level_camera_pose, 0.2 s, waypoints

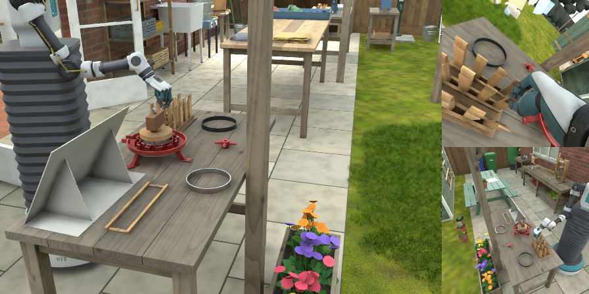R -260 617 1893, 1 100 0, 96 -1 -29, 2, tips 15 36 124, 24 53 126, 6 54 125, -10 40 61, -21 40 55. Base. Camera 1509, 0 40 92, 100 1 0
R435654723501600500596499471002t500500500i500500500m500500500r500500500l500500500 B500500500

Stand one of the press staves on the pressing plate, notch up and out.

R435648723501600500596499471000t500508498i499495498m500498499r500500498l500499499
